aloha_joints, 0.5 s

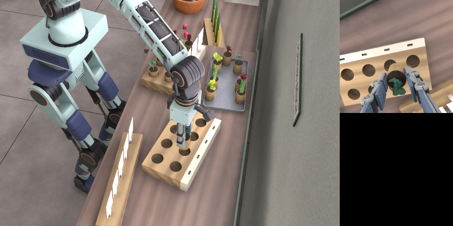R joints 23 47 1 70 0 62 -22, 599 -231 160, 0 0 -100, 0 -100 0, 37. Torso joints 398. Camera 823 -858 1091, -25 58 -77, 92 40 0
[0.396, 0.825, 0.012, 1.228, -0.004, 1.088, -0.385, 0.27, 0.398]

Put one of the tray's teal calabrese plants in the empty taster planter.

[0.467, 0.915, 0.008, 1.173, -0.004, 1.050, -0.460, 0.26, 0.398]
